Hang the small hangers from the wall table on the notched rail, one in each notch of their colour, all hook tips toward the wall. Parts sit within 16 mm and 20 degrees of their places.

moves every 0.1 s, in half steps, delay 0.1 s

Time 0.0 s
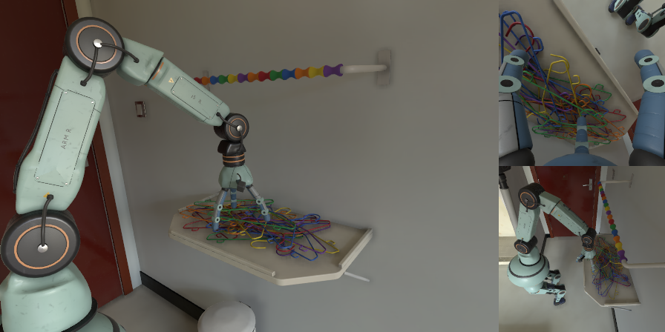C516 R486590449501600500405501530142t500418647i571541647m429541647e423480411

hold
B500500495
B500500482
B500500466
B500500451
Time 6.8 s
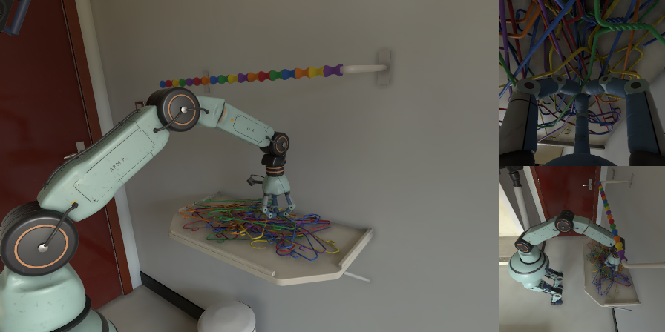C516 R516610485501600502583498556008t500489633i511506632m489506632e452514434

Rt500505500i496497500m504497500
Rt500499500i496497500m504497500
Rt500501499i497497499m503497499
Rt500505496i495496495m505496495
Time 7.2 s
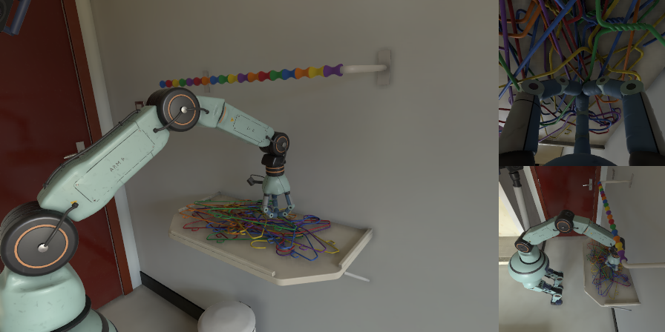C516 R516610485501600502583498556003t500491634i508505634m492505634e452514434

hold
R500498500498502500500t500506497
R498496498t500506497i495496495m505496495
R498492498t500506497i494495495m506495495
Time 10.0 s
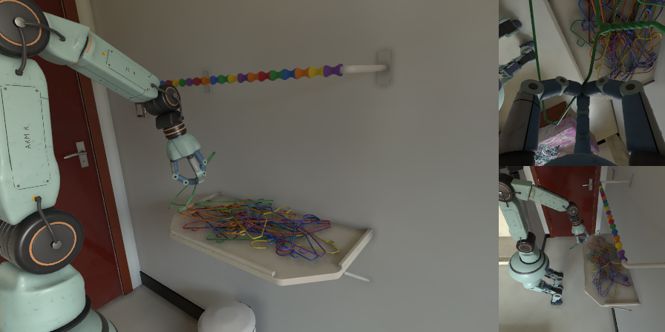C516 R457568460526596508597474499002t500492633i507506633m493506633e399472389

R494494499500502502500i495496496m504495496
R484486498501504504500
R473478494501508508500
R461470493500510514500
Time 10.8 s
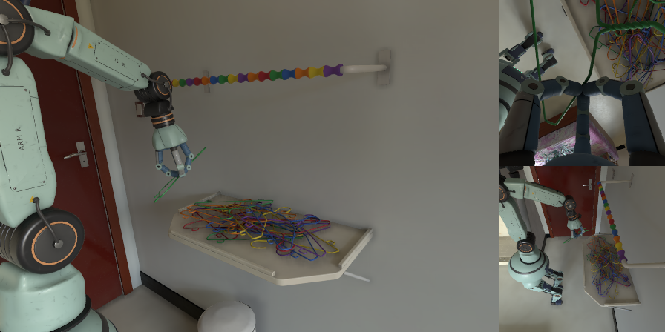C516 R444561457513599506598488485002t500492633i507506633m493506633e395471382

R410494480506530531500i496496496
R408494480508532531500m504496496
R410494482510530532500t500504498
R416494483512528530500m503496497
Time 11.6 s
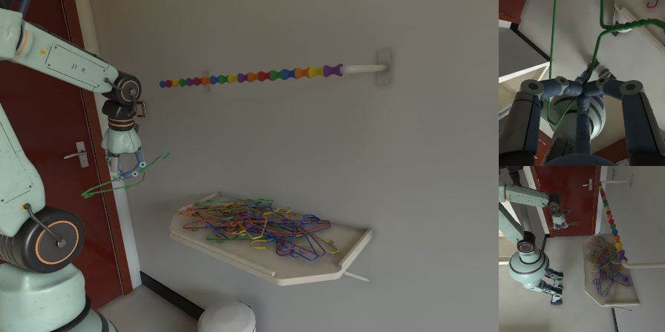C516 R407558450477595522580531449002t500492633i507506634m493506633e386474361

R463498493508512513500
R473498494507510511500
R482498496503506506500
hold
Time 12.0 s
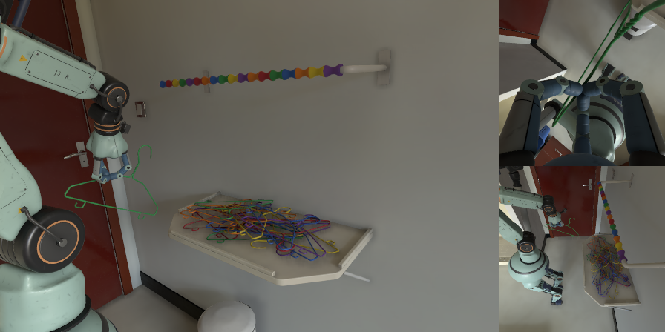C516 R398557449470591530571542444002t500492633i507506634m493506633e384476354

hold
hold
R502500502503500496500t500505497i495495495m504495496
R501500506505500493500
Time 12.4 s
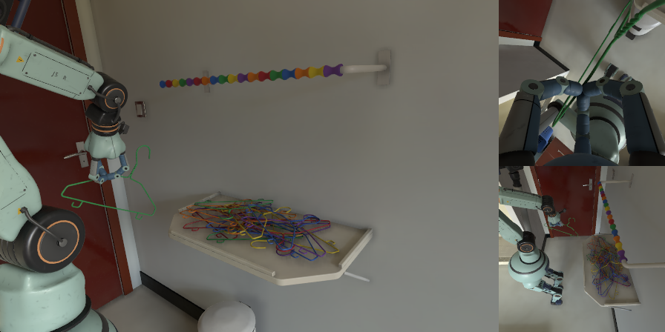C516 R397557449469590530570543443002t500492633i507506634m493506633e384477353

R503500508508500487500
R507500509509502481500
R509500511511502477500
R508500515514502474500
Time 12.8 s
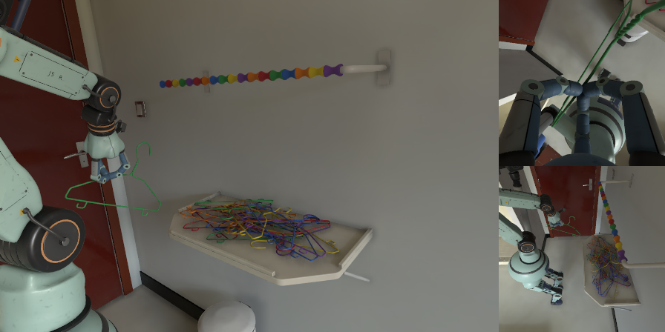C516 R398557450478591535574539445001t500492633i507506634m493506633e387478348

R510502519514502472500
R513500522514502470500
R517498526514502470500
R518496531516500470500
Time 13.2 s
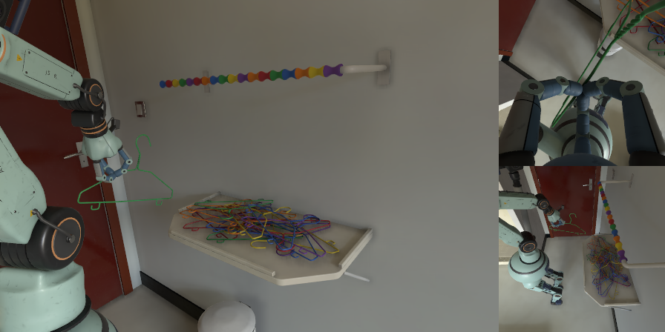C516 R401557455498590544580528447001t500492633i507506634m493506633e398480343

R527492542516500472500
R535484553513502476500
R544474562
R552462563
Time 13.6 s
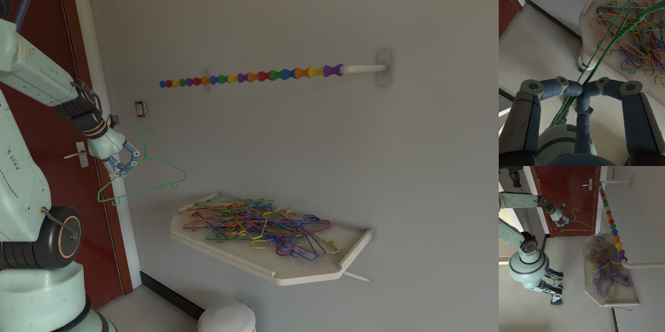C516 R407555464515583554584517449001t500492633i507506634m493506633e404479347

R551448559
R543436552
R537426543
R531418536
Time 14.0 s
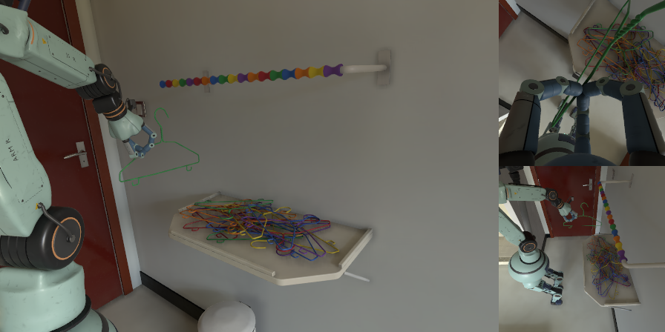C516 R417544477517583554584516449001t500492633i507506634m493506633e398475359

R526416532
R522418529
R524426529
R526440532
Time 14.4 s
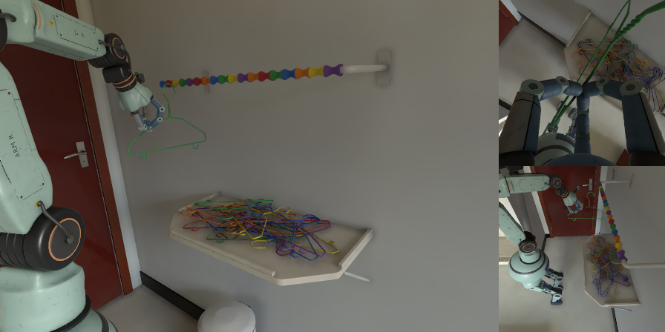C516 R423526484517582554584516449001t500492633i507506634m493506633e397473365

R529460536
R533482541
R529504536
R524520529
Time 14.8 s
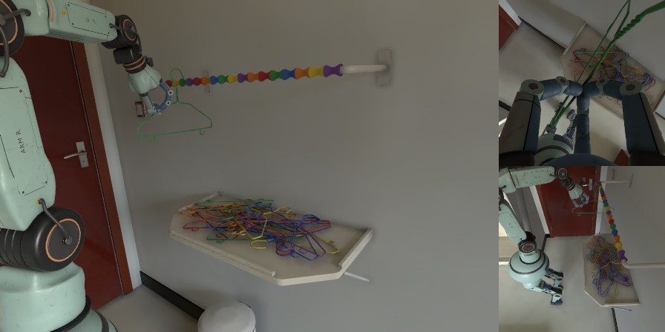C516 R430517492517583554584516449001t500492633i507506634m493506633e397472375

R515530520
R510530513
R507524507
R504518503
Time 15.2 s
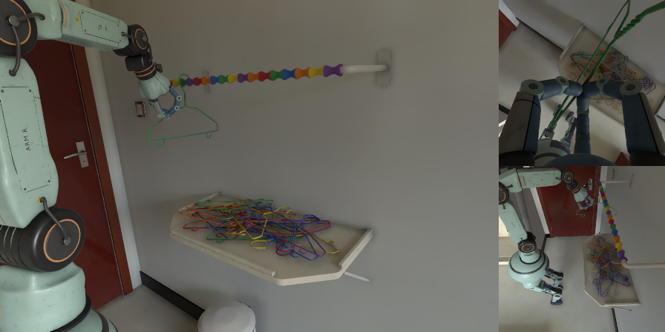C516 R434522497517582554584516449001t500492633i507506634m493506633e398471380

R502514502
R500510500
R500506500
hold
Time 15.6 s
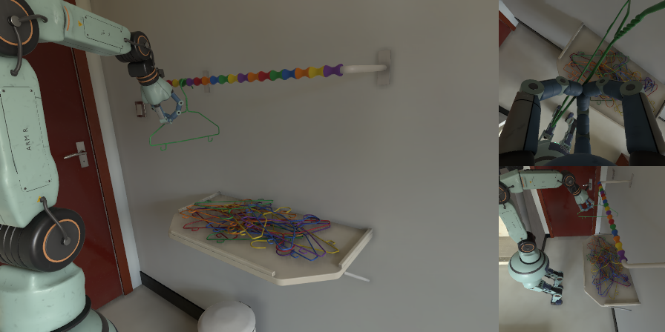C516 R434525498517582554584516449001t500492633i507506634m493506633e398471381

hold
Rt500503497i497496496m503496496
R502502500t500498499i502499498m498499498
Rt500492500i507502499m492502499
R502502498t500490501i509503500m490504500
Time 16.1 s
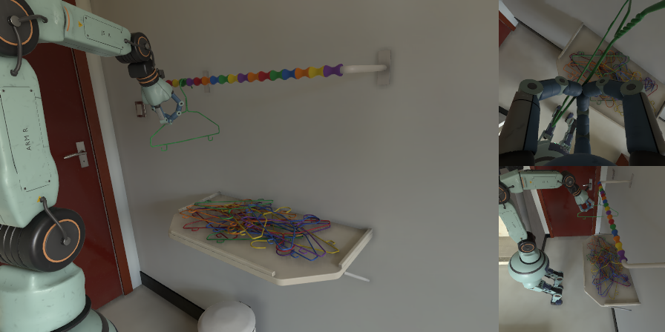C516 R435526498517582554584516449003t500491632i507506632m493506632e398471381

Rt500491501i508504501
Rt500496500i505502500
R502502500i502501500
R502500498
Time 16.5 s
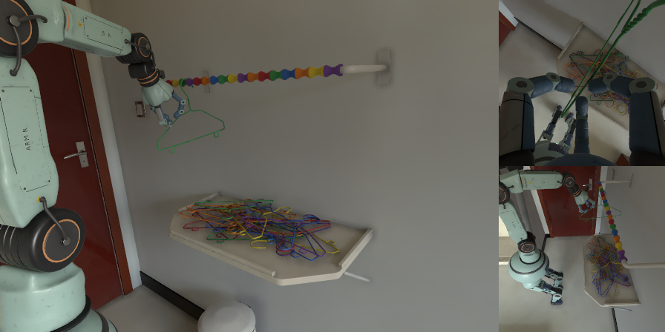C516 R435526498517582554584516449022t500481633i516509633m484509632e398471381

R497486490
R495474479
R505486460493506507500
R521508446486512514500
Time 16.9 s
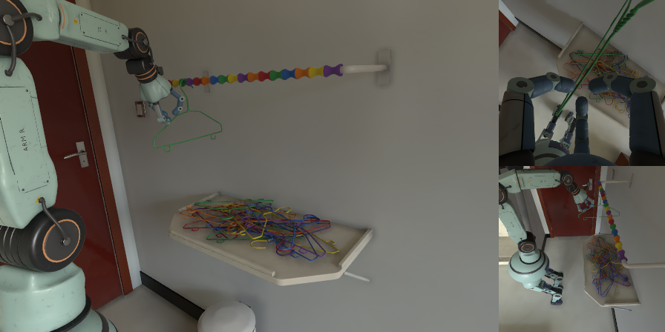C516 R435523494517583554584516448022t500481633i516509633m483510633e397471379

R537540438481518524500
R545568431476524529500
R548582428477526533500
R546580427479528536500
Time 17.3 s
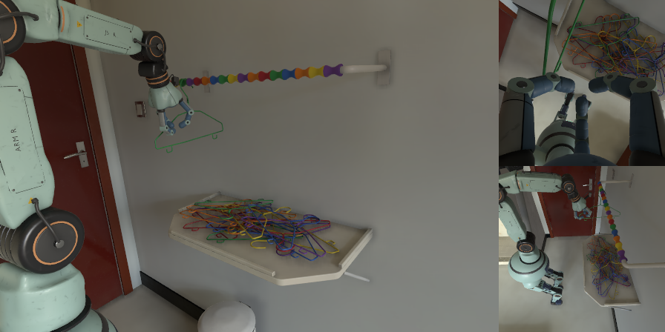C516 R443534479507592539572522434022t500481633i516509633m483510633e394471380

R542578425481528536500
R541578423485530536500
R541576421487530537500
R539576416489532537500
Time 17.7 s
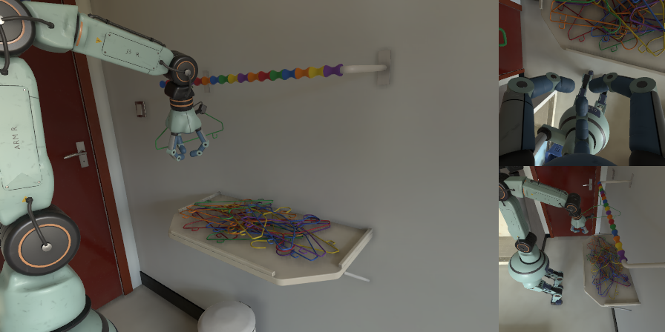C516 R451551462488595528547531417022t500481633i516509633m483510633e395471388

R534574414491532535500
R530574409493534535500
R526570409497536536500
R524564412501536534500
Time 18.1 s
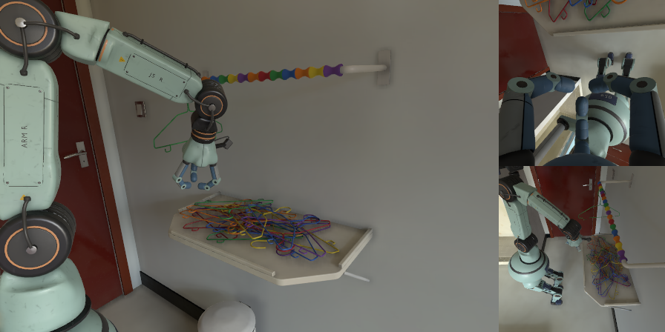C516 R458567443468590530515536408022t500481633i516509633m483510633e404473396

R519556422504534531500
R515546431506532529500
R513534451505526521500
R510520471504518513500
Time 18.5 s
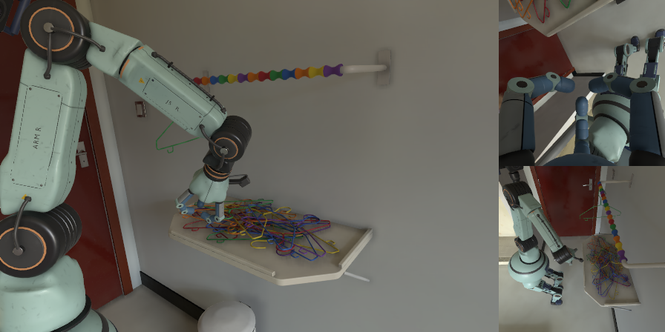C516 R462578427457579544482540410022t500481633i516509633m483510633e418476397

R504510486503510506500
hold
hold
hold
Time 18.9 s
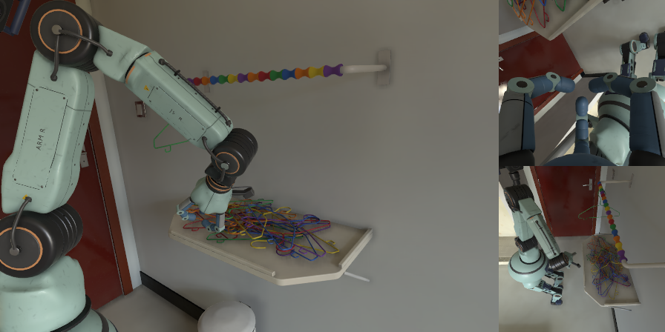C516 R463580424457576548475541412022t500481633i516509633m483510633e423477396

hold
B500501500
B502505500
B504513500
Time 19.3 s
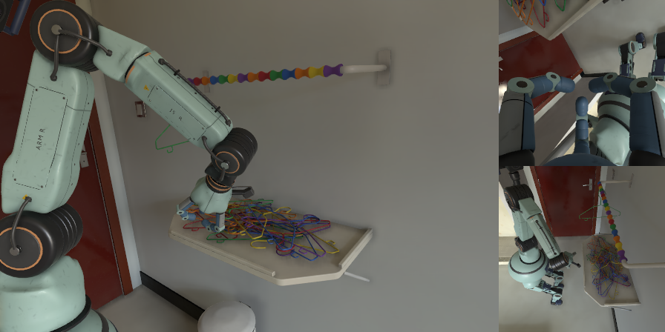C516 R462580425457576548475541412022t500481633i516509633m483510633e423477396

B506521501
B508527501
B509531500
B509531500
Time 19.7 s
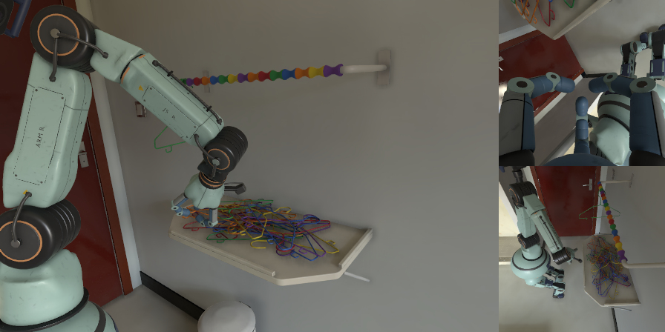C516 R457580433457577548475541412022t500481633i516509633m483510633e418477403

B509529501
B508525501
B506520500
B504513500
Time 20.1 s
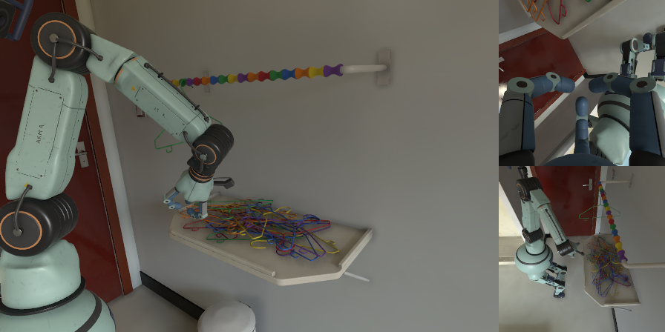C516 R449580444457577548475541412022t500481633i516509633m483510633e410477414

hold
hold
R504500497 B500500500
R514502498503506504500
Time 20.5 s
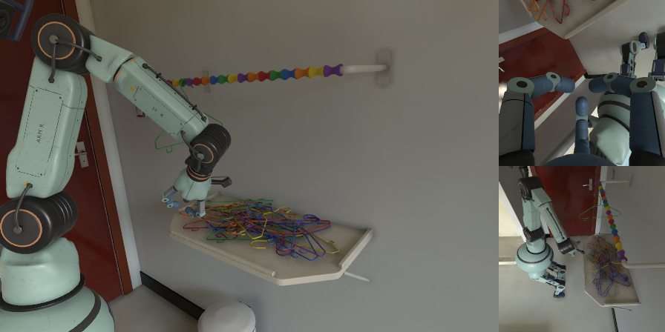C516 R448580445457577548475541412022t500481633i516509633m483510633e408477417

R526506501507514509500
R549512496512524514500
R571516495516530516500
R591522502518532519500
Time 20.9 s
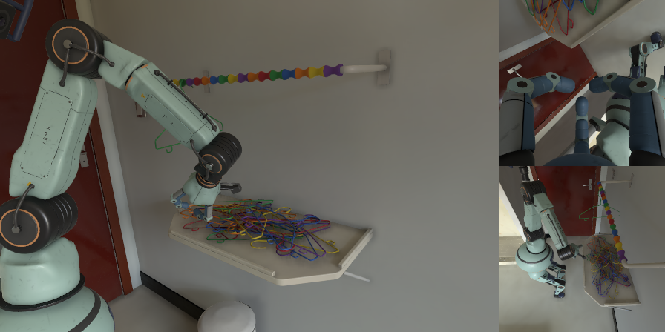C516 R456582446458570558461544419022t500481633i516509633m483510633e416480416

R603526514516532518500
R607526528512526516500
R608526541506520513500
R603528556501516510500
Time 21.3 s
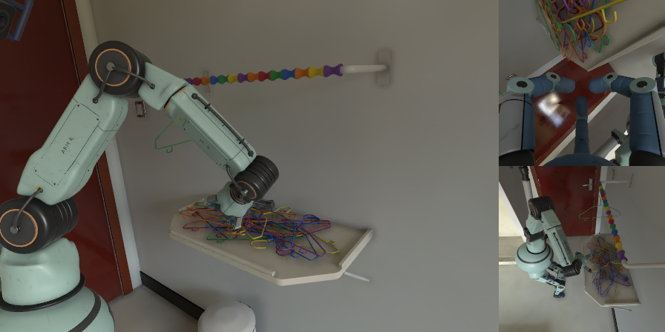C516 R479587450463558573440545434022t500481633i516509633m483510633e436491413

R598530568497512508500
R591530575492508503500
R584530580484506498500
R575532585475506493500
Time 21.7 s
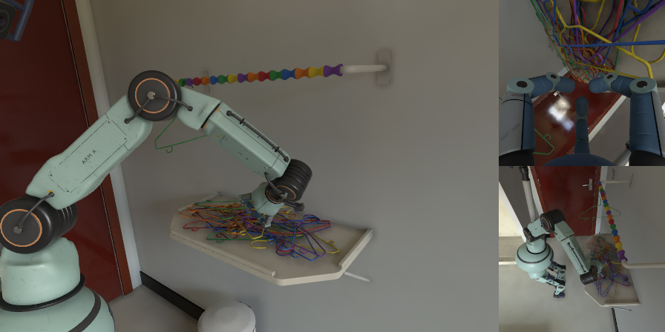C516 R500593464465559573433539437022t500481633i516509633m483510633e450505417

R569534586465504489500
R553530574459504487500
R537526557460504485500
R523516539468502486500
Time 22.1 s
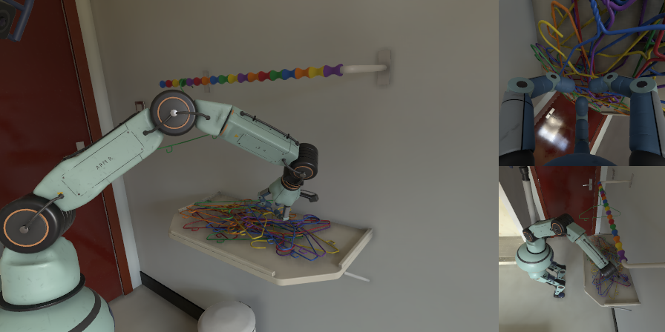C516 R513601480472578555434526430022t500481633i516509633m483510633e454515428

R513510526477502489500
R504504513487502492500
hold
hold
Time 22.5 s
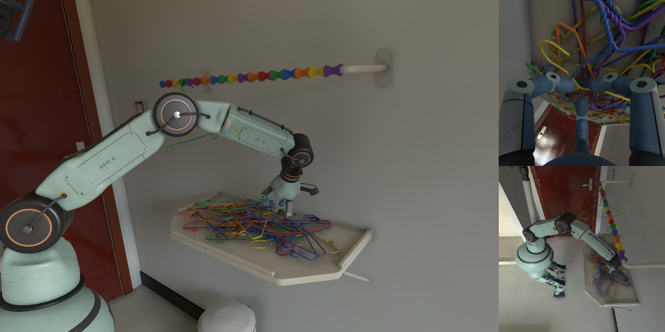C516 R516603485478587544434520427022t500481633i516509633m483510633e453517434

R500500500
hold
R499502506494500499500
R498504512486502496500
R496508516479502491500
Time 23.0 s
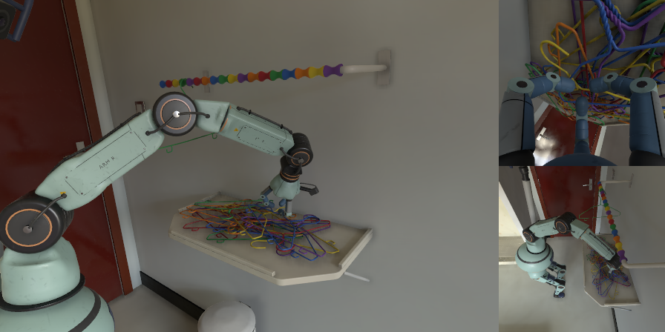C516 R516603485478588542434519427022t500481633i516509633m483510633e453516435

R496512518472502486500
R495520520470502486500
R495524520471502488500
R496524514473502490500
